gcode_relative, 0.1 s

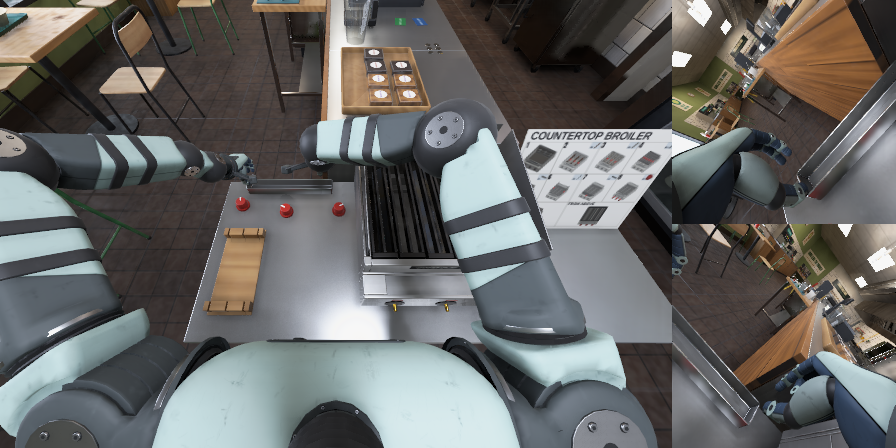R 604 50 879, 12 1 -99, 99 0 12, 9, tips 12 24 105, 13 54 105, 5 37 63, -8 34 56. L 609 282 837, 12 0 -99, -99 -1 -12, 36, tips 13 -17 105, 20 -67 105, 5 -65 105, -8 -34 56. Base. Head 0 60. Camera 122 2 1387, 49 0 -87, 0 -100 0

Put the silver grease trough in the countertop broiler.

T1 G91 G1 X2.5 Y0.2 Z-17.9 A0.0 B0.0 C0.0 S9.3
T2 G91 G1 X1.7 Y-0.3 Z-7.6 A0.0 B0.0 C0.0 S21.1
T2 M100 (index) 0.1 3.8 0.0
